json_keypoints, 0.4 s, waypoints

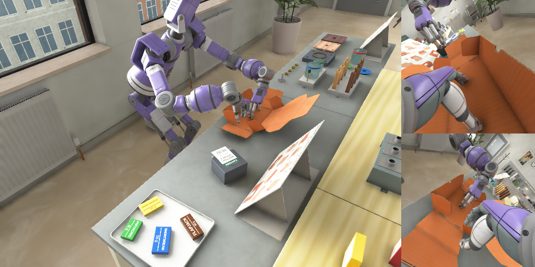R 580 -180 117, 14 -2 -99, 11 99 0, 38, tips 15 20 125, 24 73 126, 6 73 125, -10 40 66. L 578 46 16, 1 -3 -100, -2 100 -3, 96, tips 16 9 122, 23 -106 124, 6 -106 126, -10 -40 66. Base. Camera 969 -1257 925, -39 68 -62, 88 48 -3
{"right": {"points": [563.6, -178.4, 236.1, 576.7, -208.9, 117.2, 583.1, -151.6, 117.2], "thumb": [14.9, 20.3, 124.9], "index": [23.6, 72.6, 125.6], "middle": [6.3, 73.3, 125.3], "ring": [-10.2, 40.3, 65.7]}, "left": {"points": [576.2, 48.7, 135.6, 576.6, 103.6, 14.2, 578.4, -12.3, 17.2], "thumb": [15.5, 8.9, 122.4], "index": [23.4, -105.6, 124.2], "middle": [6.2, -106.4, 125.6], "ring": [-9.8, -40.4, 66.0]}, "base": [0.0, 0.0, 0.000]}

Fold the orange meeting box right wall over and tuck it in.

{"right": {"points": [592.3, -137.1, 233.9, 622.4, -169.8, 118.7, 628.8, -112.3, 118.6], "thumb": [14.8, 20.0, 124.2], "index": [23.6, 72.8, 125.6], "middle": [6.4, 73.9, 125.0], "ring": [-10.2, 40.0, 65.7]}, "left": {"points": [578.2, 48.0, 128.1, 575.6, 104.9, 7.6, 579.3, -11.0, 8.6], "thumb": [15.4, 8.5, 122.6], "index": [23.5, -105.7, 124.2], "middle": [5.4, -105.6, 125.8], "ring": [-10.0, -40.3, 66.3]}, "base": [0.1, 0.4, 0.001]}
